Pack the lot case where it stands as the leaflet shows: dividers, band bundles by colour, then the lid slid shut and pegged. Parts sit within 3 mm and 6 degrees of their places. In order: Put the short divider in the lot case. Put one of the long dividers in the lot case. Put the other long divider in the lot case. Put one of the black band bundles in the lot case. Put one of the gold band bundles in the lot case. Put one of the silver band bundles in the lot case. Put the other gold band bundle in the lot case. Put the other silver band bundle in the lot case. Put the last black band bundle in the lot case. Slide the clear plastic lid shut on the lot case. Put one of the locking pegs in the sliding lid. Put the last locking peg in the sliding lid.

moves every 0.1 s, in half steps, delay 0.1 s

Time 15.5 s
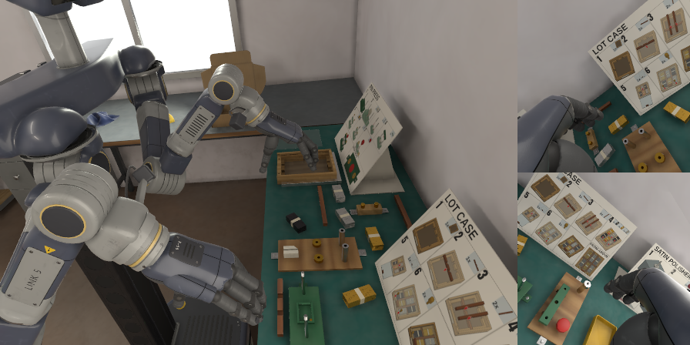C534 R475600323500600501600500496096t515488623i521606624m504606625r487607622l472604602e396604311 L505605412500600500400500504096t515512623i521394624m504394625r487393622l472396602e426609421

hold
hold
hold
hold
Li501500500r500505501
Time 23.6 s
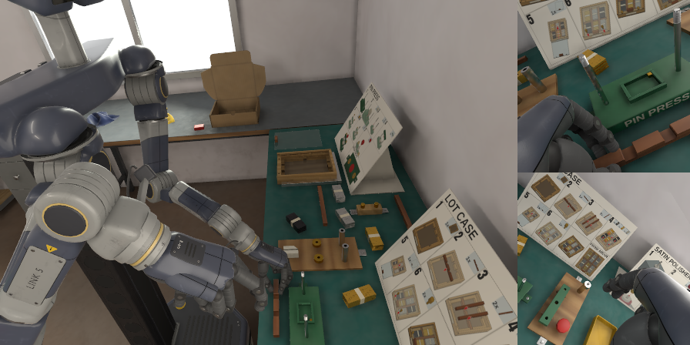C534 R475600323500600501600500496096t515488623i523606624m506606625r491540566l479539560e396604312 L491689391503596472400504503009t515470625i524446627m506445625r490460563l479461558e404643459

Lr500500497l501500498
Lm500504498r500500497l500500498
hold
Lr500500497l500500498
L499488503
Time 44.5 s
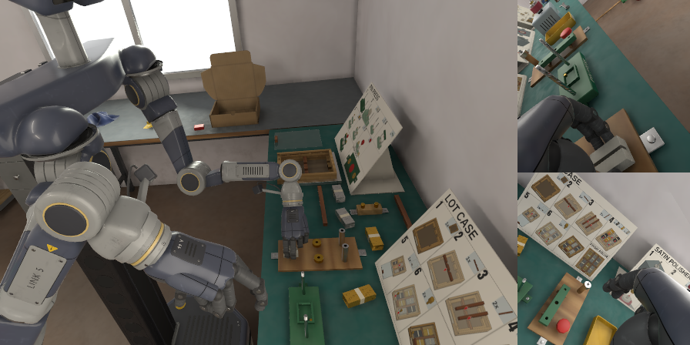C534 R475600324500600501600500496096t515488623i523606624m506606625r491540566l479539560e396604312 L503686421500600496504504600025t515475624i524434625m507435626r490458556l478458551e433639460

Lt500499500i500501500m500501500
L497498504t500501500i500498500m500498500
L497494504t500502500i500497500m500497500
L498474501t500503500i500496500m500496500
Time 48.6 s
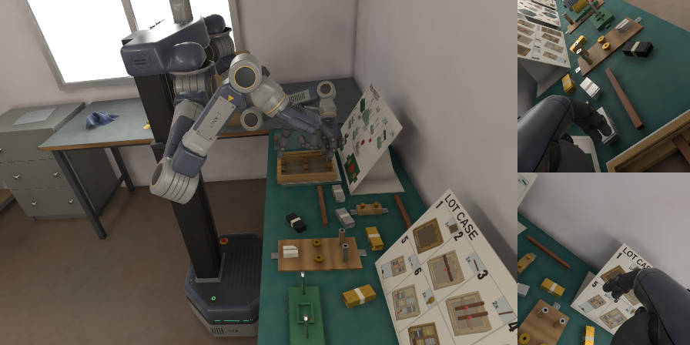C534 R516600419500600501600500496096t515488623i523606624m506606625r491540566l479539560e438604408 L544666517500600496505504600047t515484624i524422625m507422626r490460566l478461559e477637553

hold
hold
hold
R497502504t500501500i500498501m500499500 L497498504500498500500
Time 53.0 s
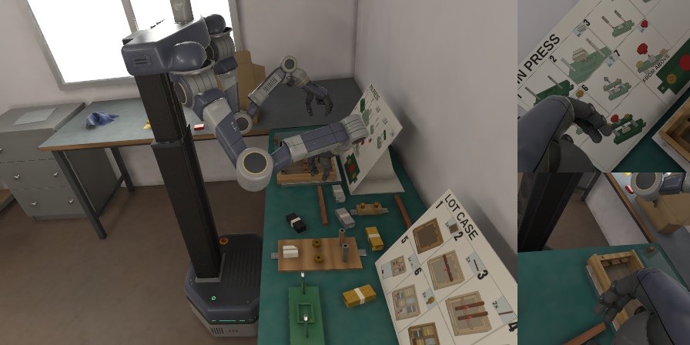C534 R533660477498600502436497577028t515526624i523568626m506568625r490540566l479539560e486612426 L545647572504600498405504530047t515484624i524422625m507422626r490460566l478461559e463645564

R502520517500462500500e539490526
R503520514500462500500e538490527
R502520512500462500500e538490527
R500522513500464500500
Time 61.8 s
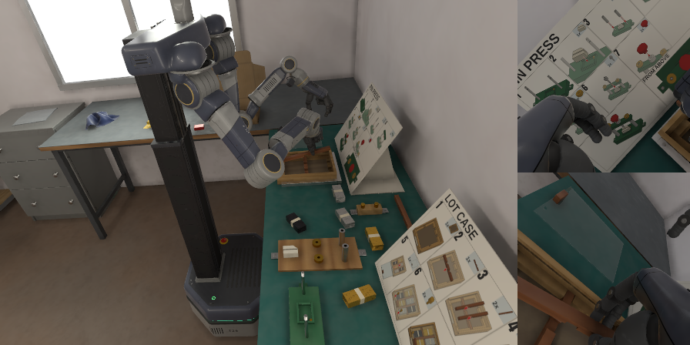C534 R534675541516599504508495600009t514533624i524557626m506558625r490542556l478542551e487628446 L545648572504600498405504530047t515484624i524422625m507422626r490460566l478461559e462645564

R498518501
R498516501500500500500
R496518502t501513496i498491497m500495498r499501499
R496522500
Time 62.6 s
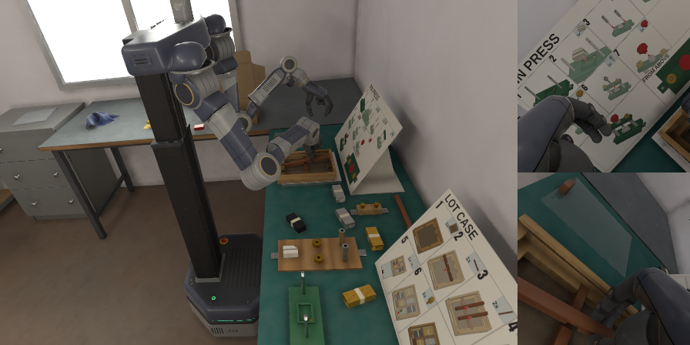C534 R533683541514599505509494599009t514533624i523557626m506558625r489543556l478542551e485630447 L545648572504600498405504530047t515484624i524422625m507422626r490460566l478461559e462645564

R500510500501500511500
R500510500500500509500
R500510500500500509500
R500508500500500509500
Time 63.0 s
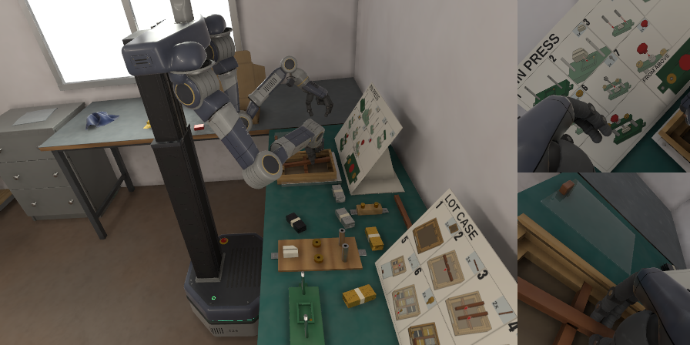C534 R534686541506600505509495599009t514533624i523557626m506558625r489543556l478542551e487630449 L545648572504600498405504530047t515484624i524422625m507422626r490460566l478461559e462645564

R500504500501500506500
hold
hold
hold
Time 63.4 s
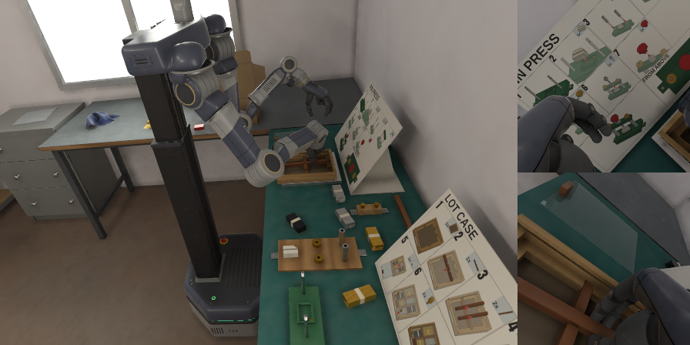C534 R534687541502600505509494599009t514533624i523557626m506558625r489543556l478542551e488629450 L545648572504600498405504530047t515484624i524422625m507422626r490460566l478461559e462645564

hold
R497500499
R499502498
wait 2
R497498499
Rt503513497
R497502499499500503500
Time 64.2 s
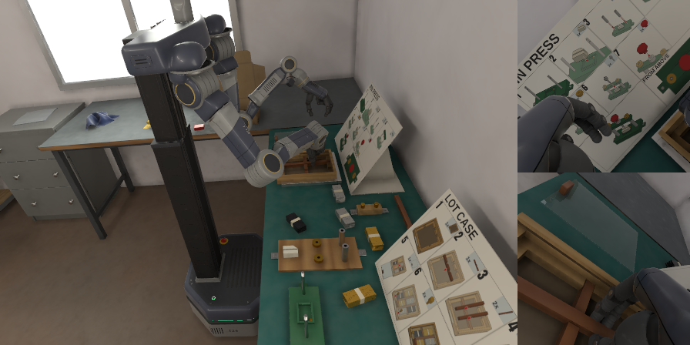C534 R534687541502600506509494599009t514533624i523557626m506558625r489543556l478542551e488630450 L545648572504600498405504530047t515484624i524422625m507422626r490460566l478461559e462645564

R500508500501500506500
R500508500501500506500
R500502500500500504500
hold
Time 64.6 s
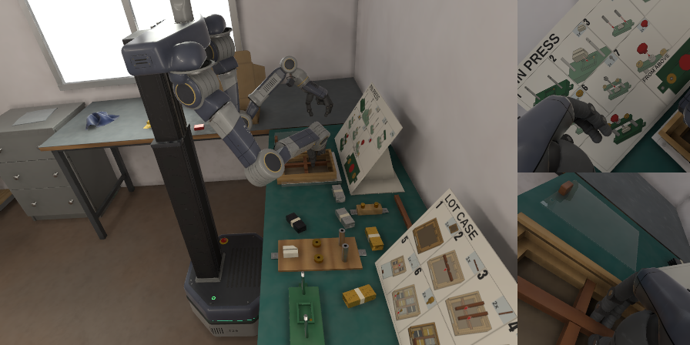C534 R534688541499600506510494599009t514533625i523557626m506558625r489543556l478542551e489629451 L545648572504600498405504530047t515484624i524422625m507422626r490460566l478461559e462645564

R497502499
hold
Rt501507498i499495498m500497499
R497502499501500502500t500499500i500499500m500499500
Rt500498500i500501500m500501500
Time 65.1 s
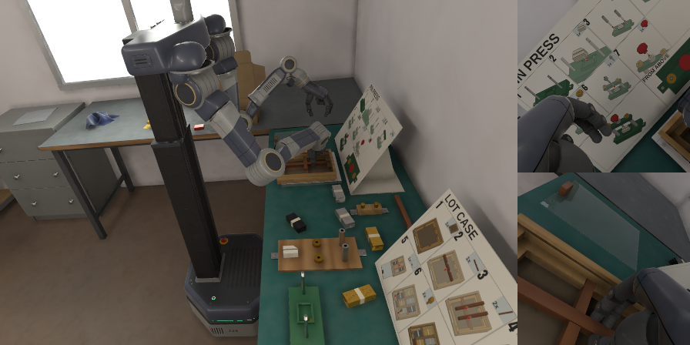C534 R534688541498600506510495599010t514533625i523557626m506559625r489543556l478542551e489629451 L545648572504600498405504530047t515484624i524422625m507422626r490460566l478461559e462645564

R497500499499500498500t500497500i500503500m500503500
R497486499t500496500i500504500m500504500
R497464499t501492500i500510499m500508500r500499502l500499501e510486490
R500438496502508499500r501497503l501498505e509482479
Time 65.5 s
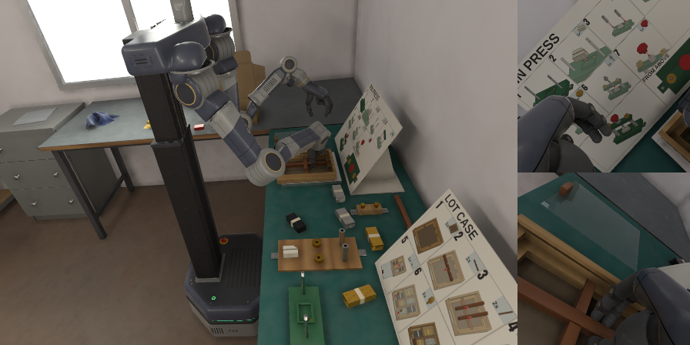C534 R534686540498600505510495599017t514529625i524561626m506563626r489543556l478542551e489628450 L545648572504600498405504530047t515484624i524422625m507422626r490460566l478461559e462645564

R499416489500520500500r500498506l500499503
R500416470500530500500t500499500i500502500r500499504l501499505
R501434447500536500500l501499504
R502460424500536500500t500501500r500500502
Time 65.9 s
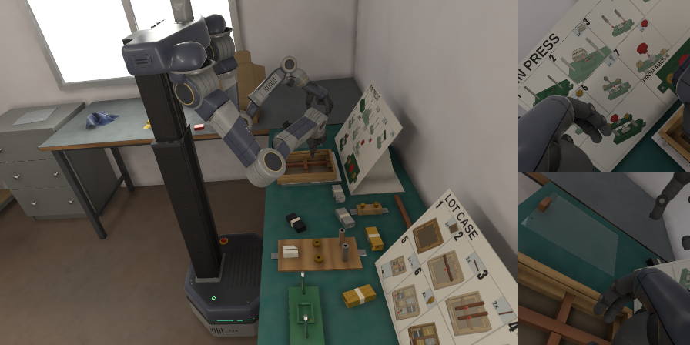C534 R535670536500600506526494596029t515524625i524569625m506568626r490540561l478540556e486627442 L545648572504600498405504530047t515484624i524422625m507422626r490460566l478461559e462645564

R506482406500534500500i500499500r500500502l500500502e435508451
R508494398498532501500r500500502e432506455
R510498397498532501500r500500502l500500501e433506464
R517500397497532499500r500500502e439504472
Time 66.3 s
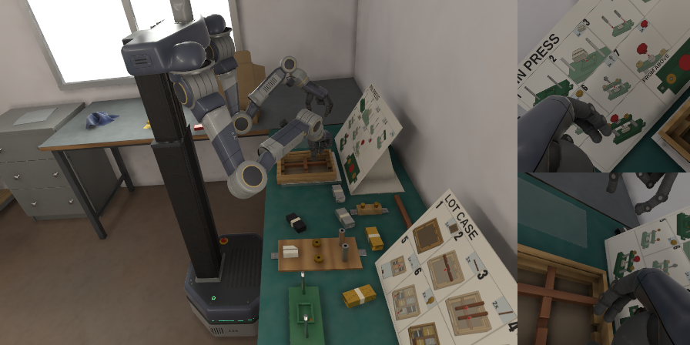C534 R537666515501600506550494586028t515525625i524568625m506568626r490540564l478540559e470629432 L545648572504600498405504530047t515484624i524422625m507422626r490460566l478461559e463645564

R527500399497532499500r500500502e452500478
R539500404498532501500e469496485
R549500410498534501500e487494489
R559500416498534501500e504492491
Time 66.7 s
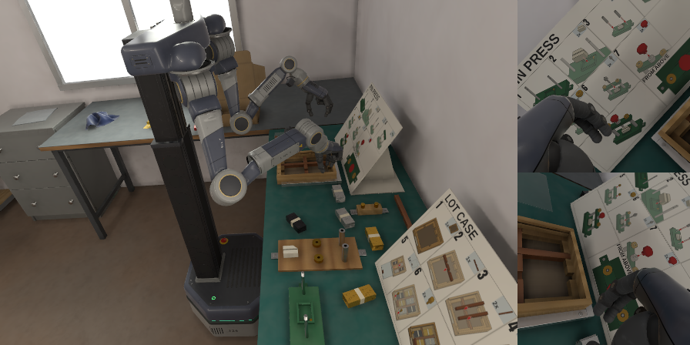C534 R544666493502600505570495571028t515525625i524568625m506568626r490540566l478539559e462628428 L545648572504600498405504530047t515484624i524422625m507422626r490460566l478461559e462645564

R567498423497532499500e519488492
R574498430499532498500e529484495
R577498433499532498500
R577498433499532498500
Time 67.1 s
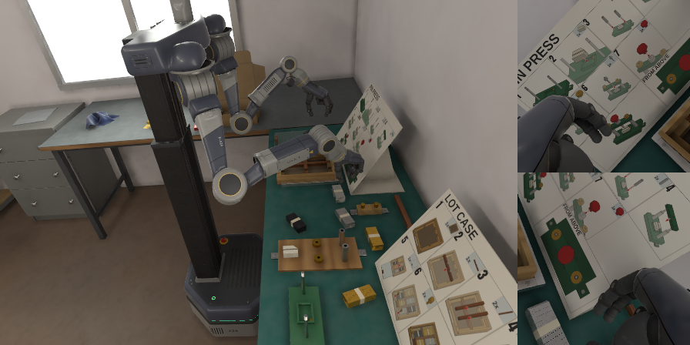C534 R560666476503600504586495551028t515525625i524568625m506568626r490540566l478539559e468625427 L545648572504600498405504530047t515484624i524422625m507422626r490460566l478461559e462645564

R578498435499532498500
R578498435497532499500
R580496434497532499500e556470502
R578498435499532498500e557468505
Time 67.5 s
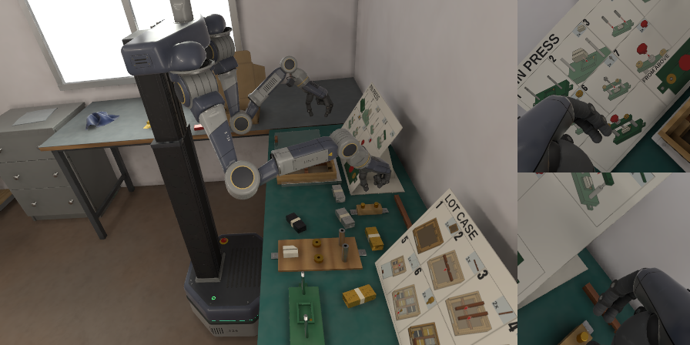C534 R578666462504600502595496529028t515525625i524568625m506568626r490540566l478539559e479620428 L545648572504600498405504530047t515484624i524422625m507422626r490460566l478461559e462645564

R578502435499532498500e558468514
R569514442499532498500
R552534458499534498500
R531546474497528499500
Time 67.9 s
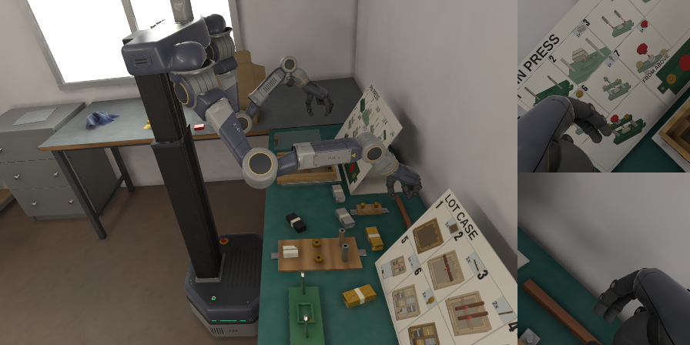C534 R594669448504600501600496505028t515525625i524568625m506568626r490540566l478539559e490615432 L545648572504600498405504530047t515484624i524422625m507422626r490460566l478461559e462645564

R514544488497516499500
R504532498499508498500
R498514501
hold
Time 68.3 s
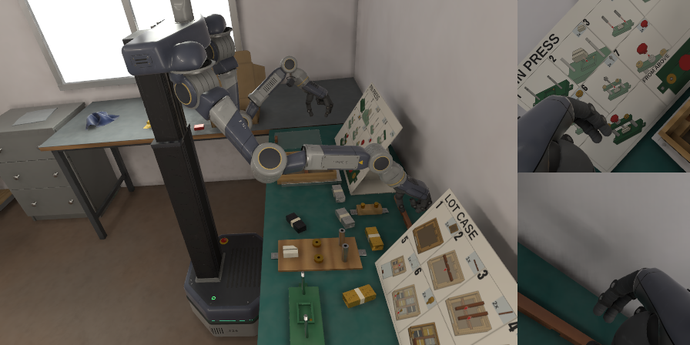C534 R598677446504600500600496494028t515525625i524568625m506568626r490540566l478539559e492616436 L545648572504600498405504530047t515484624i524422625m507422626r490460566l478461559e462645564

hold
hold
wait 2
R497498504
hold
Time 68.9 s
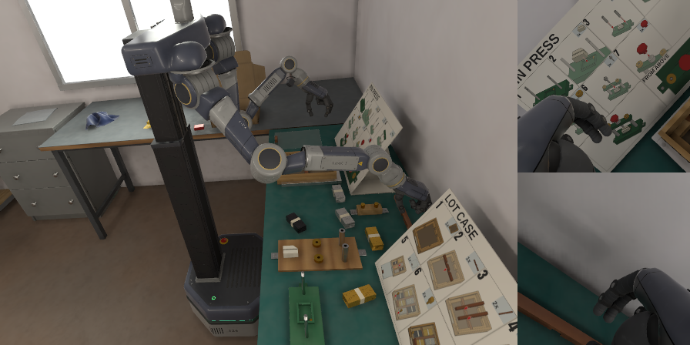C534 R597677446504600500600496494028t515525625i524568625m506568626r490540566l478539559e492616436 L545648572504600498405504530047t515484624i524422625m507422626r490460566l478461559e462645564

hold
hold
R498524501
R499550503
R499556503
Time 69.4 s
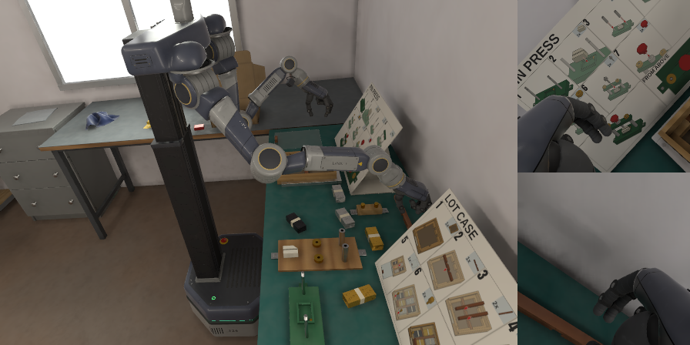C534 R597681446504600500600496494028t515525625i524568625m506568626r490540566l478539559e493618438 L545648572504600498405504530047t515484624i524422625m507422626r490460566l478461559e462645564

R498544501
R496524502
R496506502
hold
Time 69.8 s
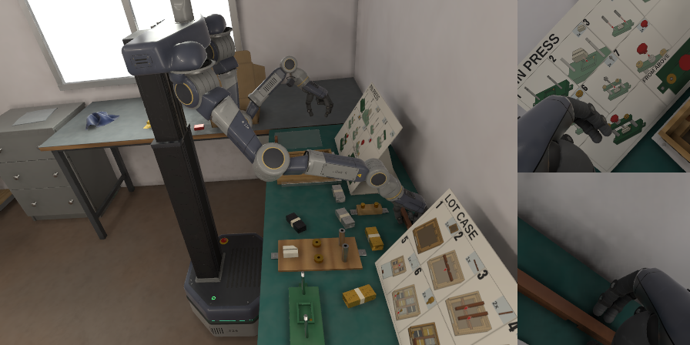C534 R597689446504600500600496494028t515525625i524568625m506568626r490540566l478539559e493619440 L545648572504600498405504530047t515484624i524422625m507422626r490460566l478461559e462645564

hold
Rt500505500i500496500m500495500
Rt500506500i500495500
Rt500506500i500495500m500494500
Rt500506500i500495500m500494500
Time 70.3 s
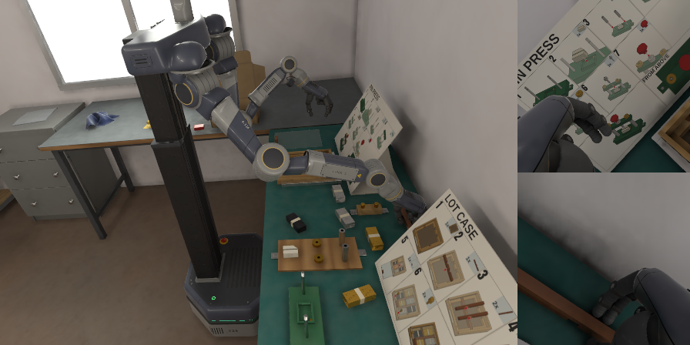C534 R597689446504600500600496494019t515530625i524564626m506564626r490540566l478539559e493619440 L545648572504600498405504530047t515484624i524422625m507422626r490460566l478461559e462645564

Rt500505500i500495500m500494500
Rt500505500i500494500m500494500
Rt500501499i500494499m500499499
Rt501506498i500498499m500497498
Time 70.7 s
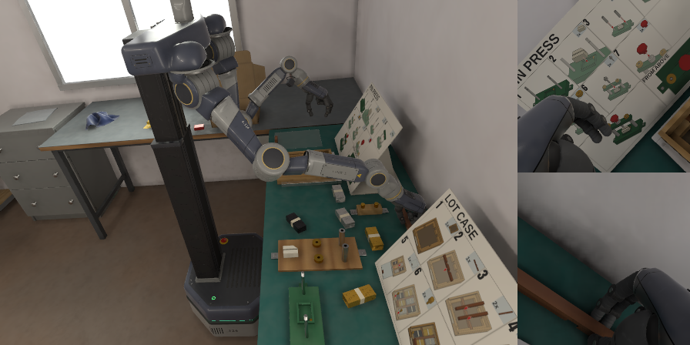C534 R597689446504600500600496494011t515533625i524559626m506559627r490540566l478539559e493619440 L545648572504600498405504530047t515484624i524422625m507422626r490460566l478461559e462645564

Rt501511496i499498498m500496497r500500498l501500498
Rt502515495i499497498m499494497r500500497
Rt501514496i499495499r500500497l501500497
Rt501512497i499494499r500500497
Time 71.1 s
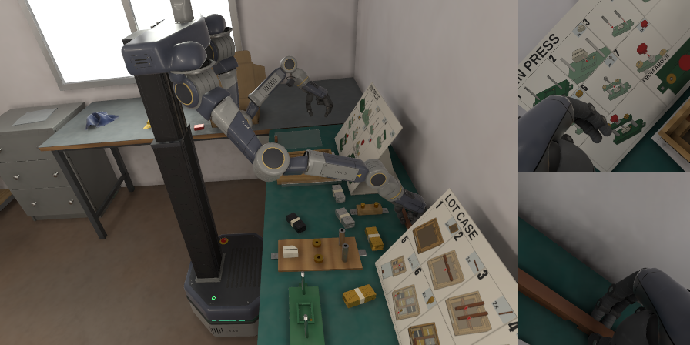C534 R597689446504600500600496494009t515535624i524560625m506559625r490540564l479539558e493619440 L545648572504600498405504530047t515484624i524422625m507422626r490460566l478461559e462645564

Ri499494498r500500497l501500498
Rr500500497l500500498
hold
R498494501m500494498r500501497l500500498 L497500506500498500500t500504500i500496500m500496499
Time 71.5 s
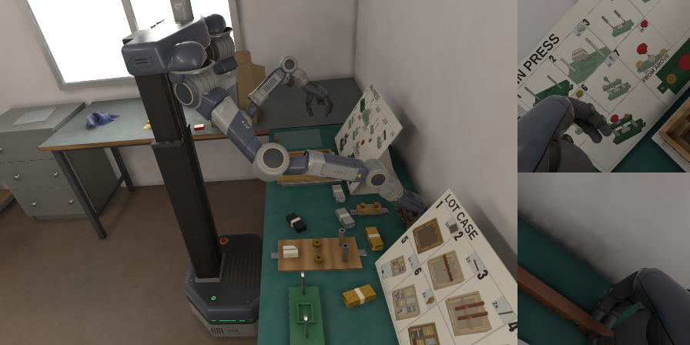C534 R597689446504600500600496494009t515534625i524559625m506559625r490540560l479540555e493619440 L545648572504600498405504530047t515484624i524422625m507422626r490460566l478461559e462645564

R498472501 L492510527500492500500t500512500i500488500m500488499
R498446501497496499500r500501498l500501498e497486477 L487522552498484501500t500520500i500483500m500481500
R496426502497484499500e496478468 L487530577496478500500t500518500i500485500m500482500
R496416502497470499500r500501498 L495536591494472501500
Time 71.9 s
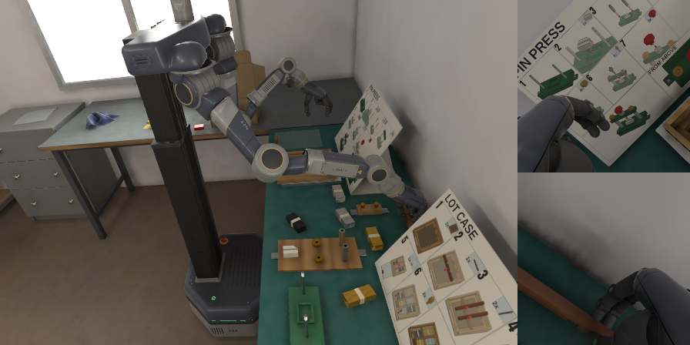C534 R598682446505600499600495497009t515534625i524559625m506559626r490541558l478540552e492616436 L544651579504600498403504522078t515500625i524407626m507406626r490460566l478461559e459646568

R497412504496462500500l500501499 L523536585495468503500i500494500
R497414504496462500500 L555532572495466503500
R494420506498462501500r499502499l500501499 L581526556496468500500e585472460
R485428510498462501500 L594520543496470500500
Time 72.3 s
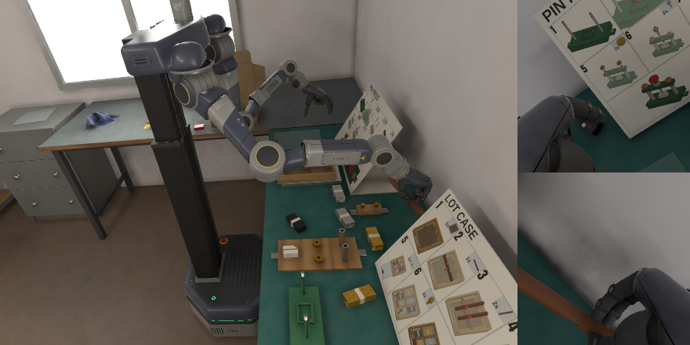C534 R597663446505600497597495524009t515534625i524559625m506559626r490542556l478541551e492611430 L551659597503600494400503498093t515507625i524399625m507399625r490460566l478461559e470643564

R475442521497462499500 L599516535497470499500
R463454529496462497500 L597514536496470497500
R452470542497462499500e482500484 L597512536496472497500
R443484549497462499500e479506486 L597516536496472497500
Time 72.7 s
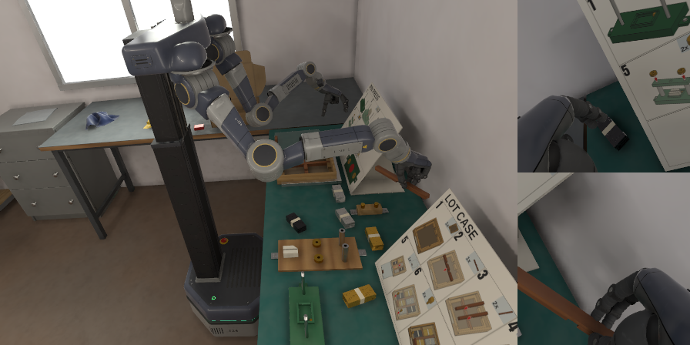C534 R592652451508600497586495551009t515534625i524559625m506559626r490543556l478542551e489609426 L573663605504599490403502476093t515507625i524399625m507399625r490460566l478461559e489634561

R436494555497462499500e475516491 L585530531496470497500
R433498557497462499500e472520495 L568542525498470496500
R431502558497462499500e473520496 L542544514499478498500
R431500558499462498500e476518497 L516536505501488497500
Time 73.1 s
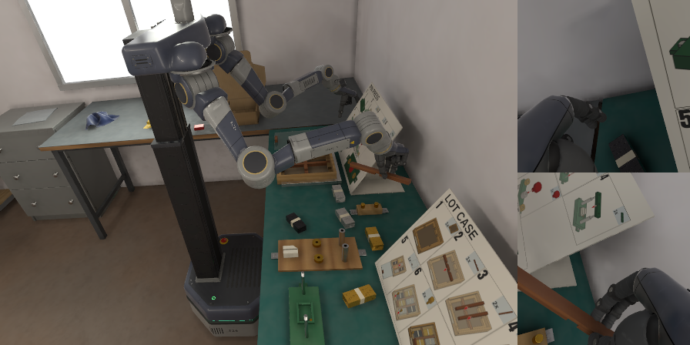C534 R578650463510599496568496573009t515534625i524559625m506559626r490543556l478542551e482613424 L590671611507599488410501456093t515507625i524399625m507399625r490460566l478461559e498628564

R431500558499462498500e479516500 L503522501
R431500558499462498500e482514501
R434500559499462498500
R437500559499462498500
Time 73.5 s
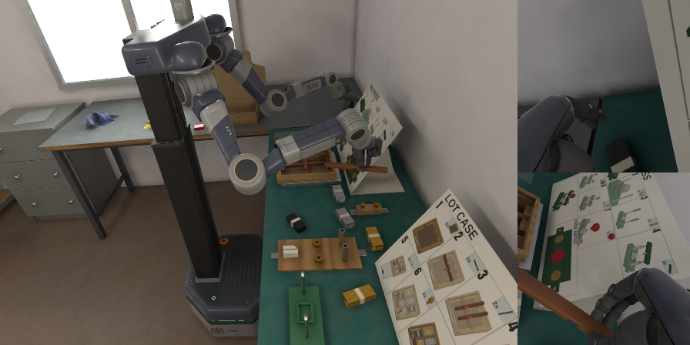C534 R563651475513599498544496590009t515534625i524559625m506559626r490543556l478542551e477617424 L591675612508599489412502453093t515507625i524399625m507399625r490460566l478461559e498628564

R440500562499462498500
R444500565499462498500
R449500569499464498500
R451500574499468498500e516502512
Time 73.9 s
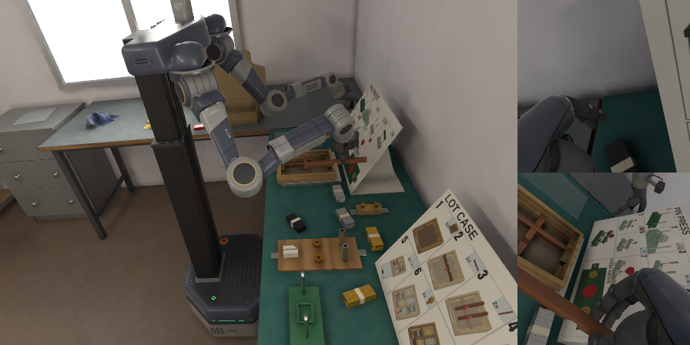C534 R551651489515599502516496599009t515534625i524559625m506559626r490543556l478542551e477619426 L591675612508599489412502453093t515507625i524399625m507399625r490460566l478461559e498628564

R453498585501480497500t500512496e517504514
R454498595
R457500601
R460504603
